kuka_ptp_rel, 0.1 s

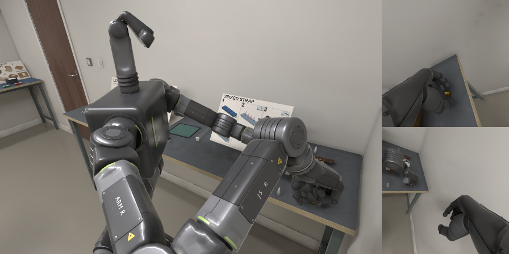R joints 73 58 -53 113 69 -83 33, 479 -250 302, 0 0 -100, 97 26 0, 12, tips 15 28 124, 16 66 125, 6 44 74, -10 40 66, -22 39 59. L joints 58 5 -62 46 35 -50 27, 646 29 16, 0 0 -100, -97 26 0, 29, tips 15 -25 124, 24 -69 125, 6 -68 125, -10 -40 66, -21 -39 60. Torso joints 390. Base. Camera 273 -644 699, -13 88 -45, 99 11 -7

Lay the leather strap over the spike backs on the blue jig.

R: GRIP(11.7)
L: GRIP(25.0)
L: SET_thumb({thumb_x -0.1, thumb_y -3.1, thumb_z 0.0})
L: SET_index({index_x -1.0, index_y 3.0, index_z 0.0})
L: SET_middle({middle_x 0.0, middle_y 2.7, middle_z 0.0})
